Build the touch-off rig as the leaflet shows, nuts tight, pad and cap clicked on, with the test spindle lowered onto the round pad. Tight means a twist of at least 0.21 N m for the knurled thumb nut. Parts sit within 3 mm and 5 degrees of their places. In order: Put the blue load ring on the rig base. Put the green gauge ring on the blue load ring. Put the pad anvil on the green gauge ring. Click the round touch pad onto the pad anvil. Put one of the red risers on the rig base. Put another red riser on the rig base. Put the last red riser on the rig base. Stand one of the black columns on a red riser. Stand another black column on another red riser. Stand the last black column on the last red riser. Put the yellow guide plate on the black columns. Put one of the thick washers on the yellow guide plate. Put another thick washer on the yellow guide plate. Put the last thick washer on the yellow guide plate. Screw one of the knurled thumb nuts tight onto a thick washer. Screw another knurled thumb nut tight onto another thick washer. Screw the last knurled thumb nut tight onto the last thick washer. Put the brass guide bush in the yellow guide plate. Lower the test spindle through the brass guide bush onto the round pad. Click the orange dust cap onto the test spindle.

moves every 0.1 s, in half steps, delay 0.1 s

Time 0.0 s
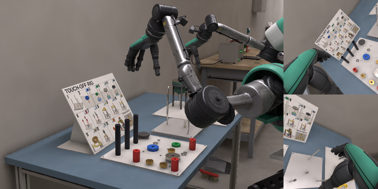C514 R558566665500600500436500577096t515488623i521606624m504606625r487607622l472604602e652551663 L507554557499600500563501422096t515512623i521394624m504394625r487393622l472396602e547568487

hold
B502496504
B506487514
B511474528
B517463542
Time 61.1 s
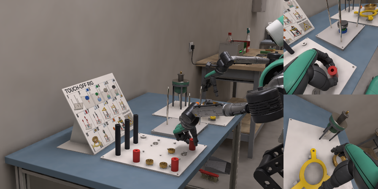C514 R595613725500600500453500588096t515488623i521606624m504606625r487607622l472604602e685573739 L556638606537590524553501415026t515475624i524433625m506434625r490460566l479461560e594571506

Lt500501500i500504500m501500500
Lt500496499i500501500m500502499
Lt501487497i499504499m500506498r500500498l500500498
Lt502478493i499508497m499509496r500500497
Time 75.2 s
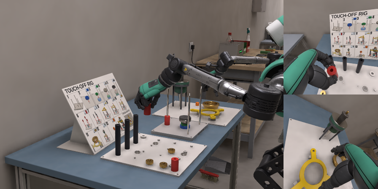C514 R595613725500600500453500588096t515488623i521606624m504606625r487607622l472604602e685573739 L509594589496590543600501508020t515471624i524436625m506436625r490458556l478459551e591569508

L565480593500498500500
L565482593500498500500
L565482593500498500500
L564482591499498499500
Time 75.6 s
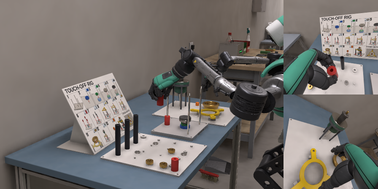C514 R595613725500600500453500588096t515488623i521606624m504606625r487607622l472604602e685573739 L522590608495590543600501510020t515471624i524436625m506436625r490458556l478459551e583571515

L564482591499498499500
L564482591500498500500e444500583
L565482593500498500500e446496592
L565480593e452492600
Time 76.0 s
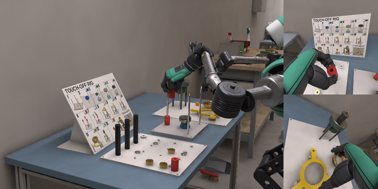C514 R595613725500600500453500588096t515488623i521606624m504606625r487607622l472604602e685573739 L538586629494590543599501512020t515471624i524436625m506436625r490458556l478459551e571573531

L565482593501498499500e459490605
L564480591
L565482590500498500500e477472610
L567480591500498500500e488442604
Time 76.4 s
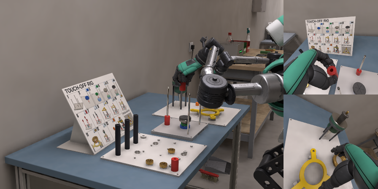C514 R595613725500600500453500588096t515488623i521606624m504606625r487607622l472604602e685573739 L551583648493590543599501513020t515471624i524436625m506436625r490458556l478459551e562571553

L565480593500498500500e500420596
L565480590500498500500e511414591
L565480590500498500500e525410594
Re500498500 L561488585e531428589
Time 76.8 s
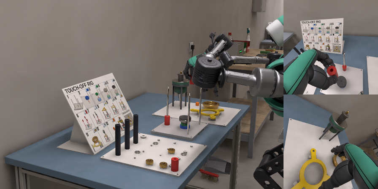C514 R595613725500600500453500588096t515488623i521606624m504606625r487607622l472604602e685573739 L565579667493590542599501515020t515471624i524436625m506436625r490458556l478459551e562557574

L554504575501498499500e529464583
L539522554501498499500e518496563
L519530526e507512534
L504524507e500510508
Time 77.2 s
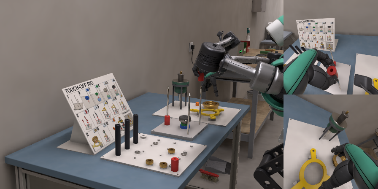C514 R595613726500600500453500588096t515488623i521606624m504606625r487607622l472604602e685573739 L576580682492590542598501517020t515471624i524436625m506436625r490458556l478459551e568547590

L501512499
hold
hold
hold
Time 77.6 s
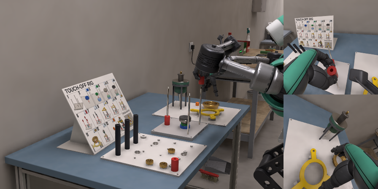C514 R595613725500600500453500588096t515488623i521606624m504606625r487607622l472604602e685572739 L577584683492590542599500517020t515471624i524436625m506436625r490458556l478459551e568549592

L500500500499498501500
L500504500496498501500
L500508500494500503500
L500510500
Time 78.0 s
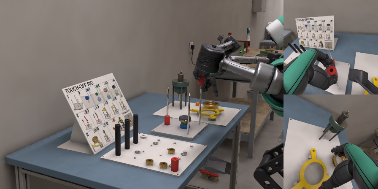C514 R595613725500600500453500588096t515488623i521606624m504606625r487607622l472604602e685572739 L577584683491591541598501518020t515471624i524436625m506436625r490458556l478459551e568549592

L500510500
L501510499
L501510499
L501510499
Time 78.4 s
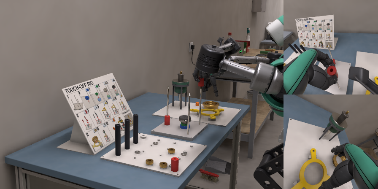C514 R595613725500600500453500588096t515488623i521606624m504606625r487607622l472604602e685572739 L576587683491591540598502518020t515471624i524436625m506436625r490458556l478459551e568550593

L500508500
hold
hold
L501502499
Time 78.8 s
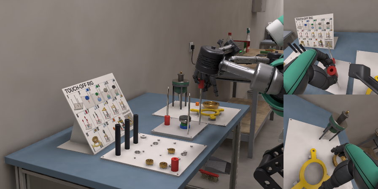C514 R595613725500600500453500588096t515488623i521606624m504606625r487607622l472604602e685572739 L576589683491591540598502518020t515471624i524436625m506436625r490458556l478459551e568551593

L501524499
L500552500
L500574500e493530501
L500586500e496534507
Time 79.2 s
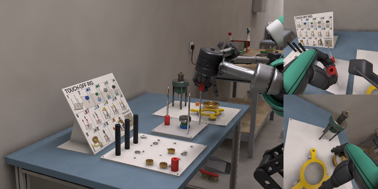C514 R595613725500600500453500588096t515488623i521606624m504606625r487607622l472604602e685572739 L576594683491591540598502518020t515471624i524436625m506436625r490458556l478459551e567553593

L500590500e496536507
L500590500e497540508
L500588500e497540506
L500588500e500540508
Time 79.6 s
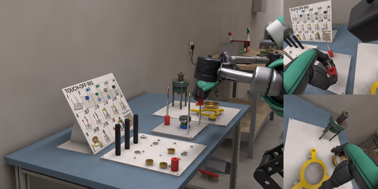C514 R595613725500600500453500588096t515488623i521606624m504606625r487607622l472604602e685573739 L576612683491591540598502518020t515471624i523436625m506436625r490458556l478459551e566561595

L499586499e502540511
L499580499e503538509
L500562500e503530506
L500540500e503520506
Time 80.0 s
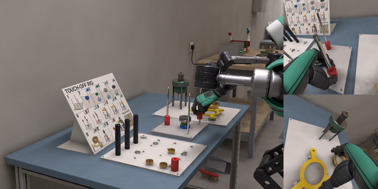C514 R595613725500600500453500588096t515488623i521606624m504606625r487607622l472604602e685573739 L576630683491591540598502518020t515471624i523437625m506436625r490458556l478459551e566569596

L501518499
L500504500
hold
hold
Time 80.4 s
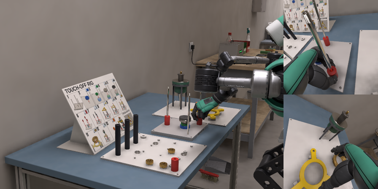C514 R595613725500600500453500588096t515488623i521606624m504606625r487607622l472604602e685573739 L576636683491591540598502518020t515471624i523437625m506436625r490458556l478459551e567572597

Lt501483495i499509497m500508497r500499500
L500496497t500494499i500503499m500503499
L500494497t500501500i500499500m500499500r500501500
L502488496t500501500m500499500r500501500
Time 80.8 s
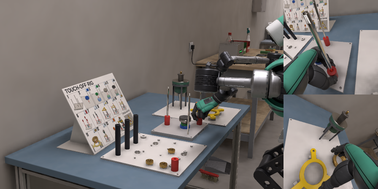C514 R595613725500600500453500588096t515488623i521606624m504606625r487607622l472604602e685573739 L576636683491591540598502518022t515472625i524436625m506435625r490457556l478459551e567572597

L502468490t500501500i500498500m500498500
L505444485500502500500t500502500i500498500m500498500
L505418487500504500500t500505500i500495500m500494500r500500501l500501501e494456479
L502402493500506500500i500495500r500502503l500501503e495448477
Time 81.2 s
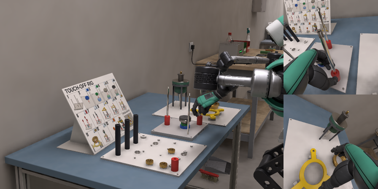C514 R595613725500600500453500588096t515488623i521606624m504606625r487607622l472604602e685573739 L577628681491591540599502517026t515475625i524433625m506433625r490458556l478459551e566569595

L500392497500508500500i500496500r500501506l501502506e496446476
L499390496499508499500t500501500l501501505e498450474
L496390487500510500500r500500503e498450466
L489396474500510500500r500500502l500500502
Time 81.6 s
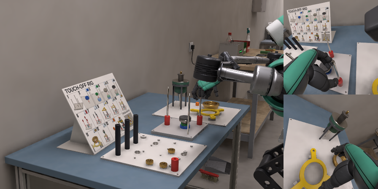C514 R595613725500600500453500588096t515488623i521606624m504606625r487607622l472604602e685573739 L577605680494591540599502511035t515479625i524429625m506428625r490459562l479461556e565558590

L476414451501510499500r500500502
L462432434501510499500r500500502l500500502
L450458421500510500500r500500502
L443476413500510500500r500500502l501500502e499506380
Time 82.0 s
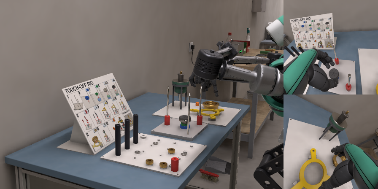C514 R595613725500600500453500588096t515488623i521606624m504606625r487607622l472604602e685573739 L572590671496591541600502505035t515479625i524429625m506428625r490460564l478461558e563552576

L441492408500510500500e510512373
L442502406500510500500
L446516405500508500500
L446520405500508500500
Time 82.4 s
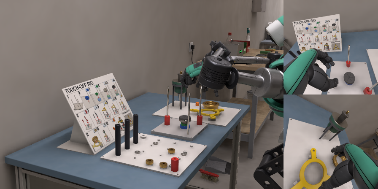C514 R595614725500600500453500588096t515488623i521606624m504606625r487607622l472604602e685573739 L559588650500591542600502497035t515479625i524429625m506428625r490460566l479461560e564555550

L452528405500508500500
L455534405501508499500
L459540404501508499500
L462542404500508500500
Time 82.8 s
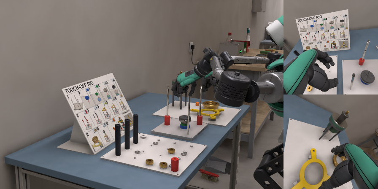C514 R595613725500600500453500588096t515488623i521606624m504606625r487607622l472604602e685573739 L549594631503590543600501491035t515479625i524429625m506428625r490460566l479461560e574563526

L466540403500508500500
L469540400500508500500
L473540399500508500500
L476540399500508500500
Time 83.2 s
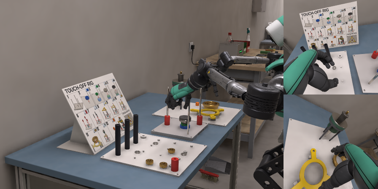C514 R595613725500600500453500588096t515488623i521606624m504606625r487607622l472604602e685573739 L542603611505590543599501485035t515479625i524429625m506428625r490459566l479461560e592569508

L478540397500508500500e586512457
L482540396500508500500e583510469
L485540396500508500500e574510477
L488542396499508499500
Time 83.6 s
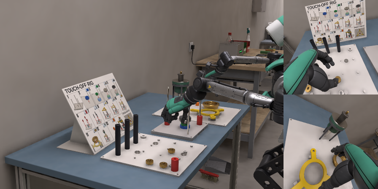C514 R595613725500600500453500588096t515488623i521606624m504606625r487607622l472604602e685573739 L537611590508590543598501479035t515479625i524429625m506428625r490460566l479461560e610571499

L488538396500508500500
L490540396500508500500
L490536402500508500500e540512496
L493534411500508500500e533514497
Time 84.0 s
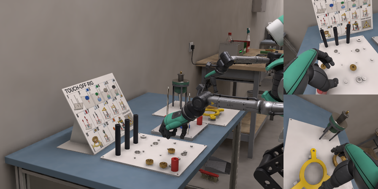C514 R595613725500600500453500588096t515488623i521606624m504606625r487607622l472604602e685572739 L535619569511590543596501473035t515479625i524429625m506428625r490460566l479461560e623572495

L496526432500506500500e521516499
L498514458500504500500e513506499
L501506480e503502500
L500502494
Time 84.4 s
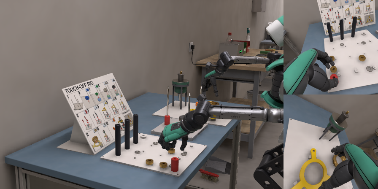C514 R595613725500600500453500588096t515488623i521606624m504606625r487607622l472604602e685573739 L534624556512590543595502470035t515479625i524429625m506428625r490460566l479461560e628574495

L500500500
hold
L500502500
L500522500
L500542500499500499500
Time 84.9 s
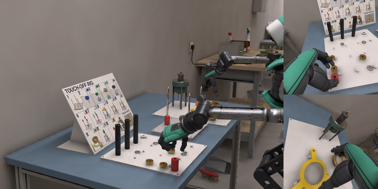C514 R595613725500600500453500588096t515488623i521606624m504606625r487607622l472604602e685573739 L534625556512590542595501470035t515479625i524429625m506428625r490460566l479461560e628574495

L499550501
L500550500
L501542499
L503530500
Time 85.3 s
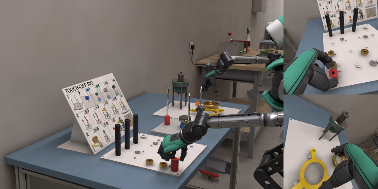C514 R595613725500600500453500588096t515488623i521606624m504606625r487607622l472604602e685573739 L533635556513590542595500469035t515479625i524429625m506428625r490459566l479461560e626574495

L501516501
hold
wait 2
Lt500493500i500505500m500505500
hold
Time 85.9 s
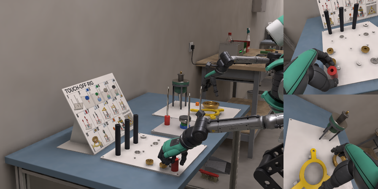C514 R595613725500600500453500588096t515488623i521606624m504606625r487607622l472604602e685573739 L534638556513590542595501470035t515479625i524429625m506428625r490460566l479461560e625574495

Lt500494500i500505500m500505500
Lt500499500i500505500m500505500
Li500505500m500505500
Lt500497499i500501500m500501500
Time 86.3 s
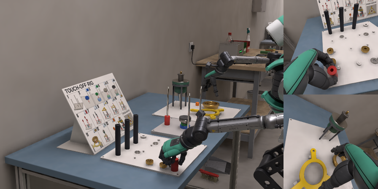C514 R595613725500600500453500588096t515488623i521606624m504606625r487607622l472604602e685573739 L534638556513590542595501470024t515473625i524434626m506434626r490460566l479461560e625574495

Lt501487497i499503499m500503498r500500499l500500499
Lt502478494i499506498m500506497r500500497l500500497
Lt503475491i498510496m500510495
Lt503477492i498511496r500500497l501500497
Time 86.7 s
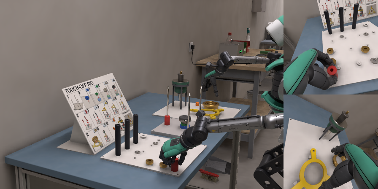C514 R595613725500600500453500588096t515488623i521606624m504606625r487607622l472604602e685573739 L534638556513590542595501470021t515471624i524435626m506435625r490459565l479461559e625574495

Li498513496m500512495r500500497l501499497
Lt502478493
Lr500500497l500500498
Ll500500498
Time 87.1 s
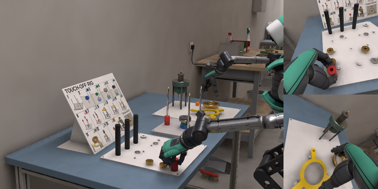C514 R595613725500600500453500588096t515488623i521606624m504606625r487607622l472604602e685573739 L534638556513590542595501470020t515470624i524435625m506435625r490460561l479460555e625574495

Lr500499497l500500498
L500486506
L504460516t503477492m499511496r500499498l500499498e506502500
L509442538
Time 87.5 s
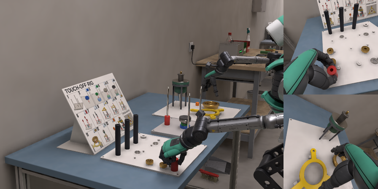C514 R595613725500600500453500588096t515488623i521606624m504606625r487607622l472604602e685573739 L534637557513590542595500470020t514471624i524436625m506435625r490459558l479460553e625574495

L516438567
L523440588500502500500r499499499l500499499
L524442596
L524442596e470496503
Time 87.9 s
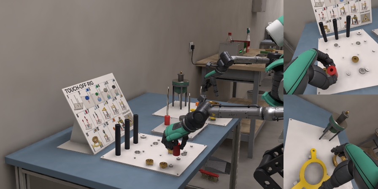C514 R595613725500600500453500588096t515488623i521606624m504606625r487607622l472604602e685573739 L537625569513590542595501469020t515470624i524436625m506435625r490458557l478459551e624572495

L524442596e462504506
L523442594
L523442594
L521442595
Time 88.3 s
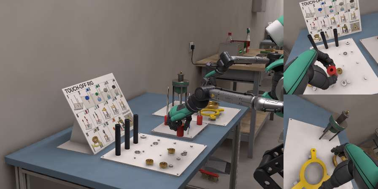C514 R595614725500600500453500588096t515488623i521606624m504606625r487607622l472604602e685573739 L542614588513590541595500469020t515470624i524436625m506435625r490458556l478458551e616572497

L524442596
L524442596
L524442596
L524442596
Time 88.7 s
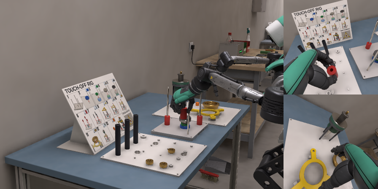C514 R595613725500600500453500588096t515488623i521606624m504606625r487607622l472604602e685573739 L547602607513590541595500469020t515470624i524436625m506435625r490458556l478458551e600570503

L524442596e410474565
L523442594e416466577
L523442594e422462584
L524448593e431466587
